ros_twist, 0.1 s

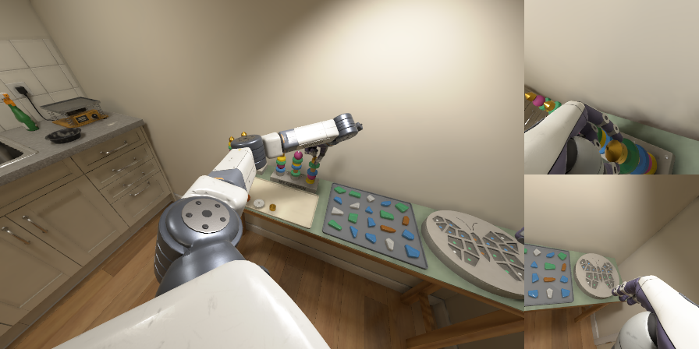R 477 31 424, 0 0 -100, 100 0 0, 96, tips 15 -12 123, 21 106 124, 4 106 125, -13 107 122, -28 104 102. L 591 534 166, 1 0 -100, -2 -100 0, 9, tips 5 -30 124, 26 -62 126, 7 -45 69, -10 -42 62, -21 -40 56. Base. Head 63 40. Camera 89 75 609, 35 68 -64, 89 -46 0

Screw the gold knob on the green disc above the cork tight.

right_twist: {linear: {x: 0.000, y: 0.000, z: 0.000}, angular: {x: 0.00, y: 0.00, z: 0.00}}
right_gripper: {position: 0.096}
right_thumb: {thumb_x: 0.000, thumb_y: 0.000, thumb_z: 0.000}
right_index: {index_x: 0.000, index_y: 0.000, index_z: 0.000}
right_middle: {middle_x: 0.000, middle_y: 0.000, middle_z: 0.000}
right_ring: {ring_x: 0.000, ring_y: 0.000, ring_z: 0.000}
right_little: {little_x: 0.000, little_y: 0.000, little_z: 0.000}
left_twist: {linear: {x: 0.000, y: 0.000, z: 0.000}, angular: {x: 0.00, y: 0.00, z: 0.00}}
left_gripper: {position: 0.000}
left_thumb: {thumb_x: 0.000, thumb_y: -0.011, thumb_z: 0.000}
left_index: {index_x: 0.000, index_y: 0.000, index_z: 0.000}
left_middle: {middle_x: 0.000, middle_y: 0.000, middle_z: 0.000}
left_ring: {ring_x: 0.000, ring_y: 0.000, ring_z: 0.000}
left_little: {little_x: 0.000, little_y: 0.000, little_z: 0.000}
cmd_vel: {linear: {x: 0.000, y: 0.000}, angular: {z: 0.00}}
head: {pan: 0.00, tilt: 0.00}
